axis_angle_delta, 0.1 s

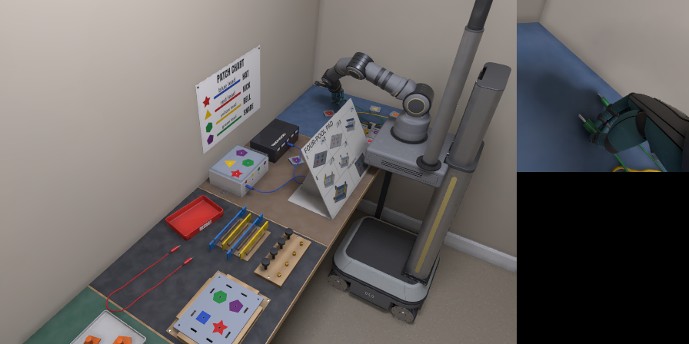R 490 -278 17, 0 0 -100, -22 -98 0, 5, tips 13 30 104, 19 49 105, 4 46 105. Base. Camera -152 1495 1093, 41 -65 -64, -85 -53 -1

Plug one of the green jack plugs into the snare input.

position: -0.2 1.2 5.1; rotation: 0.21 -0.93 0.29 0.8; gripper: 0.0; thumb: 0.3 2.2 -1.0; index: -0.2 -1.2 -0.4; middle: 0.0 -1.0 -0.5
base: 0.0 0.0 0.0
